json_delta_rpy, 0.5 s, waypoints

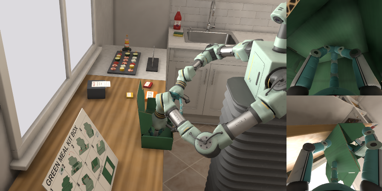R 461 -153 940, 37 71 -60, -6 66 75, 97, tips 0 -17 147, 71 41 147, -61 36 145. L 528 33 899, 14 -21 -97, 4 98 -21, 1, tips 0 8 146, 7 -2 147, -9 -5 147. Base. Camera 534 1204 1765, 4 -88 -48, -100 -8 5

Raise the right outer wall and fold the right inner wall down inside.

{"right": {"position": {"x": 13.5, "y": 27.8, "z": 3.8}, "rotation": {"roll": -18.8, "pitch": 1.2, "yaw": -2.3}, "grip": 0.62, "thumb": {"thumb_x": 0.0, "thumb_y": 0.2, "thumb_z": 0.1}, "index": {"index_x": -0.1, "index_y": 0.0, "index_z": 0.1}, "middle": {"middle_x": 11.6, "middle_y": -4.6, "middle_z": 2.3}}, "left": {"position": {"x": -1.3, "y": 0.1, "z": -20.0}, "rotation": {"roll": 0.2, "pitch": 0.6, "yaw": 0.0}, "grip": 0.11, "thumb": {"thumb_x": 0.0, "thumb_y": 14.3, "thumb_z": 6.5}, "index": {"index_x": 8.2, "index_y": 6.1, "index_z": 1.9}, "middle": {"middle_x": 0.1, "middle_y": -0.6, "middle_z": 0.3}}, "base": {"forward": 0.0, "left": -0.1, "turn_left": 0.0}}
